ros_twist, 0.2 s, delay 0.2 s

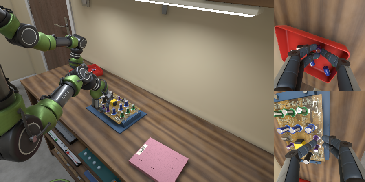R 447 -44 851, 17 0 -99, -99 -1 -17, 14, tips 0 -16 145, 12 15 147, -12 15 146. L 597 378 810, 30 5 -95, -95 7 -30, 1, tips 0 9 145, 12 -14 148, -12 -4 145. Base. Camera 38 -633 1415, 61 56 -56, 68 -73 1

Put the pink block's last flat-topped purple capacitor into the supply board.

right_twist: {linear: {x: 0.004, y: 0.006, z: 0.022}, angular: {x: 0.00, y: 0.00, z: 0.00}}
right_gripper: {position: 0.013}
right_thumb: {thumb_x: 0.000, thumb_y: 0.000, thumb_z: 0.000}
right_index: {index_x: 0.000, index_y: 0.000, index_z: 0.000}
right_middle: {middle_x: 0.000, middle_y: 0.000, middle_z: 0.000}
left_twist: {linear: {x: 0.000, y: -0.002, z: 0.013}, angular: {x: 0.00, y: 0.00, z: 0.00}}
left_gripper: {position: 0.005}
left_thumb: {thumb_x: 0.000, thumb_y: 0.014, thumb_z: 0.002}
left_index: {index_x: 0.000, index_y: -0.023, index_z: 0.003}
left_middle: {middle_x: 0.000, middle_y: -0.013, middle_z: 0.000}
cmd_vel: {linear: {x: 0.000, y: 0.000}, angular: {z: 0.00}}
